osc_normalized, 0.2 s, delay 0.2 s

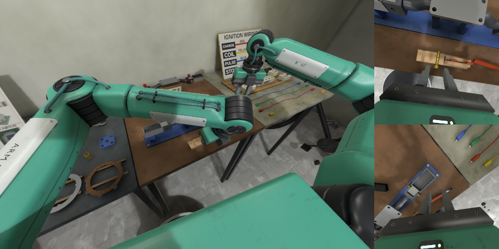R 515 -421 950, 0 0 -100, -43 -90 0, 28. L 381 -202 882, 38 5 -93, 14 -99 1, 34. Head -19 46. Camera 131 -29 1272, 66 -22 -72, -32 -95 0

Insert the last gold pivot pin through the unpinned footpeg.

[0.000, 0.000, 0.000, 0.000, 0.000, 0.000, 0.50, 0.008, -0.001, -0.087, 0.000, 0.000, 0.000, 0.38, 0.000, 0.000]
